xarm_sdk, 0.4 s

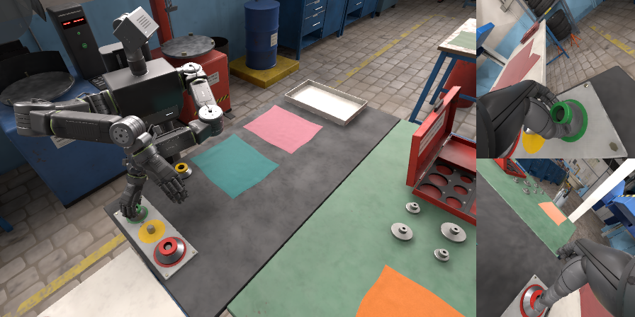R 604 -120 1060, 0 1 -100, 94 35 0, 81, tips 13 -10 103, 18 89 104, 3 90 105, -11 90 102, -24 88 86. L 435 -242 865, -1 2 -100, -50 86 2, 40, tips 15 -12 105, 17 -66 106, 3 -64 106, -10 -57 102, -23 -59 92. Base. Camera 1145 -218 1659, -62 37 -69, 55 84 -4
right.set_servo_cartesian([603.7, -119.8, 1060.3, 179.8, -0.3, 110.2])
right.set_gripper_position(850)
right.move_thumb(12.6, -10.4, 103.3)
right.move_index(17.7, 89.0, 104.3)
right.move_middle(3.3, 89.6, 105.3)
right.move_ring(-10.6, 89.9, 102.2)
right.move_little(-23.7, 87.9, 85.7)
left.set_servo_cartesian([435.3, -241.8, 865.1, 178.8, -0.3, -149.8])
left.set_gripper_position(424)
left.move_thumb(14.6, -12.1, 104.7)
left.move_index(16.9, -65.7, 105.6)
left.move_middle(2.7, -64.2, 105.6)
left.move_ring(-10.4, -57.5, 102.3)
left.move_little(-23.3, -58.8, 92.0)
base.move(0.0, 0.0, 0.0)

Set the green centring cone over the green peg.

right.set_servo_cartesian([603.6, -119.7, 1060.1, 179.9, -0.2, 110.2])
right.move_thumb(12.5, -10.3, 103.3)
left.set_servo_cartesian([435.1, -241.9, 865.2, 178.7, -0.3, -149.8])
left.set_gripper_position(629)
left.move_thumb(13.6, -1.4, 103.7)
left.move_index(16.9, -77.0, 104.8)
left.move_middle(2.7, -75.5, 104.7)
left.move_ring(-10.4, -74.6, 102.3)
left.move_little(-23.4, -74.9, 91.1)
base.move(0.1, -0.1, 0.0)
